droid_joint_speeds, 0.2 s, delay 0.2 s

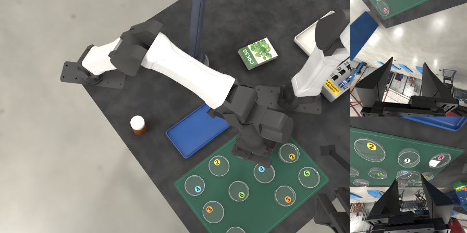R joints 70 39 67 45 93 1, 243 185 64, 21 44 -87, -93 38 -3, 57. L joints -13 -5 93 56 79 3, 407 343 219, 62 -5 -78, -14 97 -18, 75. Camera 472 20 974, -30 -5 -95, -14 99 -1

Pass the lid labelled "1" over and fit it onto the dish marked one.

[0.00, 0.02, 0.11, -0.17, -0.14, -0.16, 0.26, 0.00, 0.00, 0.00, 0.00, 0.00, 0.00, 0.00]
